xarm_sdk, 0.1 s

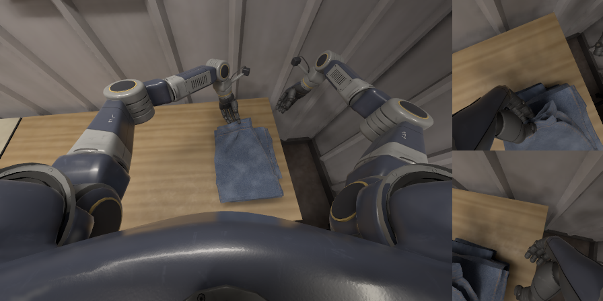R 566 -261 991, -58 44 -69, 77 0 -64, 53, tips 15 13 124, 21 81 125, 4 81 125, -12 81 121, -27 83 109. L 502 -56 986, -69 -39 -61, -63 -8 77, 4, tips 15 -34 125, 21 -52 126, 4 -53 126, -13 -48 122, -28 -49 109. Base. Head 0 66. Camera 95 -1 1566, 41 0 -91, 0 -100 0
right.set_servo_cartesian([566.1, -260.9, 991.4, -136.9, -19.6, 72.7])
right.set_gripper_position(466)
right.move_thumb(14.9, 13.0, 124.1)
right.move_index(20.8, 80.6, 124.8)
right.move_middle(4.1, 80.7, 125.2)
right.move_ring(-12.2, 81.2, 121.3)
right.move_little(-27.3, 82.9, 108.8)
left.set_servo_cartesian([502.3, -56.3, 985.8, 128.2, -11.2, -69.3])
left.set_gripper_position(32)
left.move_thumb(14.8, -33.8, 125.4)
left.move_index(21.0, -52.3, 126.1)
left.move_middle(3.8, -52.5, 126.4)
left.move_ring(-13.0, -47.8, 121.6)
left.move_little(-27.8, -48.6, 109.5)
base.move(0.0, 0.0, 0.0)
head.move(0.1, 65.9)

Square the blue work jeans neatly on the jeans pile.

right.set_gripper_position(470)
right.move_thumb(14.7, 12.4, 124.2)
right.move_index(21.1, 81.4, 124.5)
right.move_middle(3.6, 81.1, 124.9)
left.set_servo_cartesian([501.5, -63.1, 990.1, 127.6, -11.0, -70.2])
left.set_gripper_position(0)
left.move_thumb(16.1, -51.9, 119.6)
left.move_index(20.3, -42.8, 122.3)
left.move_middle(4.1, -47.2, 123.8)
left.move_ring(-12.7, -46.7, 121.1)
base.move(0.2, 0.0, 0.0)
